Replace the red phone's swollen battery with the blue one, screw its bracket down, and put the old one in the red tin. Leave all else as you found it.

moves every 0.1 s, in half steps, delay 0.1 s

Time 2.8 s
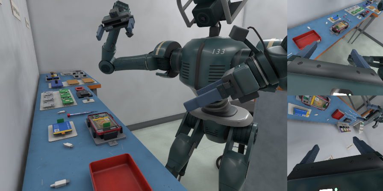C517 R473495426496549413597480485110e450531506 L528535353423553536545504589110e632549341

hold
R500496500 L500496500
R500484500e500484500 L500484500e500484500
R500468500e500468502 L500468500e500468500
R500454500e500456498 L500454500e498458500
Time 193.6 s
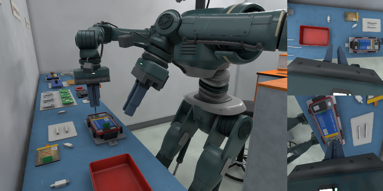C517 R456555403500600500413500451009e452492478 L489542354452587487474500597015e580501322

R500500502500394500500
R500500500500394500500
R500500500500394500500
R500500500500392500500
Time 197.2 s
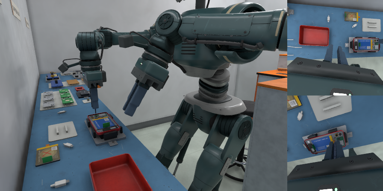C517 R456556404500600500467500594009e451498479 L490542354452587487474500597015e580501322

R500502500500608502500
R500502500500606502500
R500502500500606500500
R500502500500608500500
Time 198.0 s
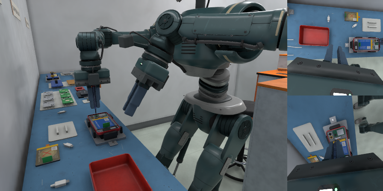C517 R456556404501600500598500522009e451497479 L490542354452587487474500597015e580500322

R500502500500608502500e500492500 Le498500500
R500502500500608500500
R500502500502608500500
R500502500502606500500
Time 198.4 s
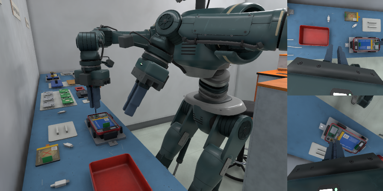C517 R456556404500600499588500453009e451496479 L490542354452587487474500597015e580500322

R500502500500606500500
R500502500500608502500
R500502500502608500500
R500502500502606500500
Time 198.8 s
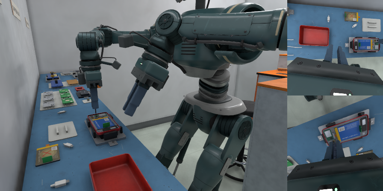C517 R456556403500600499528499404009e451496479 L489542354451587487474500597015e580500322

R500502500500606500500
R500502500500606502500
R500502500502608500500
R500502500502608500500
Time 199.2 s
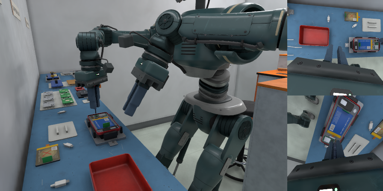C517 R456556403500600499451499413009e451496479 L490542354452587487474500597015e580500322

R500502500500600500500e500492502
R500498500500562500500
R500492500500522500500
hold
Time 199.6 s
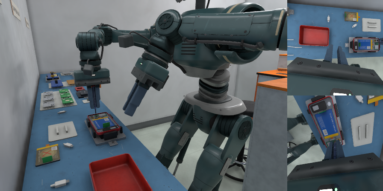C517 R456556404500600500408500461009e451494478 L489542354451587487474500597015e580500322

R500494500
hold
hold
hold
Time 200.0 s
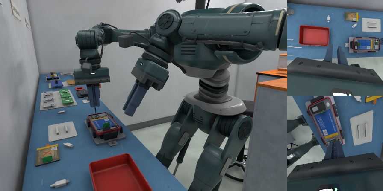C517 R456555404500600500407500463009e451494479 L489542354452587487474500597015e580500322

R500500500500456500500
R500500500500412500500
R500500500500394500500
R500500500500394500500
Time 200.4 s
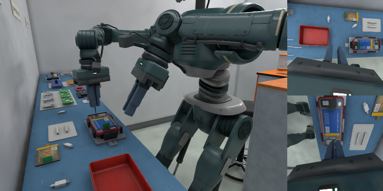C517 R456555404500600500430500428009e451494479 L489542354452587487474500597015e580500322

R502500500500394498500
R502500500500392498500
R500500500498392500500
R500500500498394500500
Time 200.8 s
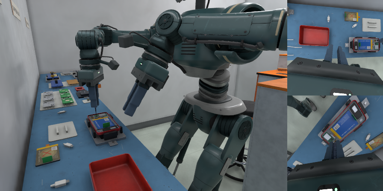C517 R457555403500600500503500400009e451495478 L489542354452587487474500597015e580500322

R500500500500394500500
R500500500500392500500
R500500500500392498500
R498500500500394498500
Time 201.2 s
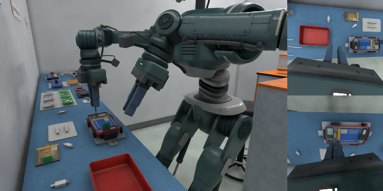C517 R457555403500600500574500432009e451496479 L489542354452587487474500597015e580500322

R500500500498394500500
R500500500498392500500
R500500500500392500500
R500500500500392500500
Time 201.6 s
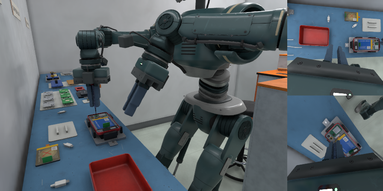C517 R456555404500600500600500505009e451497479 L489542354452587487474500597015e580500322

R500500500500394498500
R500500500500394498500
R500500500500392500500
R500500500500392500500
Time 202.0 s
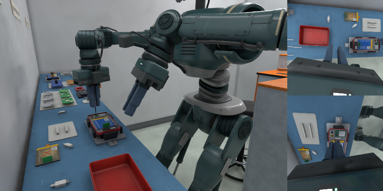C517 R456555403500600500566500575009e451498479 L489542354452587487474500597015e580500322

R500500500500394500500
R500500500498394498500
R500500500500392498500
R498500500500392500500
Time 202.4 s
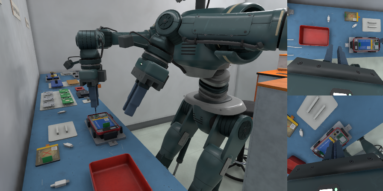C517 R456555403500600500493500600009e451498479 L489542354452587487474500597015e580500322

R500500500500392500500
R500500500500394500500e500496502
R500500500500394498500
R500500500500400498500
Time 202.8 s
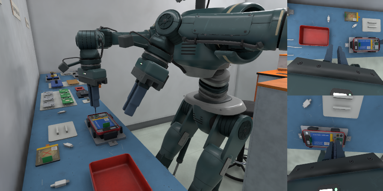C517 R456555404500600500424500565009e451498479 L489542354451587487474500597015e580500322

R500504500500436500500
R500506500
R500508500500496500500
R500508500500506500500
